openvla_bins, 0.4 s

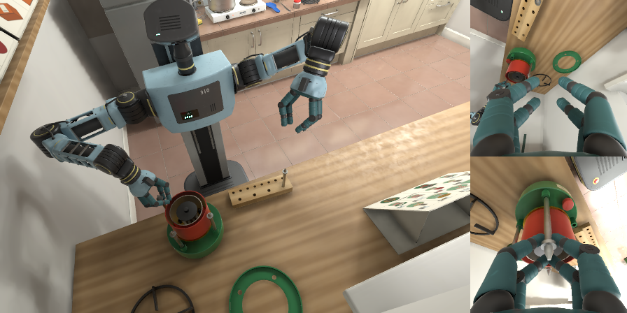R -239 145 816, 50 62 61, 31 -78 54, 5, tips 18 -11 130, 19 10 131, -19 5 130, -19 -5 130. L 161 -89 655, -24 86 46, 77 46 -45, 26, tips 19 22 131, 19 -21 131, -19 -21 131, -19 21 131. Base. Camera 1650, -9 -62 -78

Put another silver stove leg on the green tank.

129 138 141 128 128 128 0 128 128 128 128 128 127 128 128 128 128 128 128 128 128 128 128 128 128 60 128 128 128 128 128 128 128 128 128 128 128 128 128 128 128
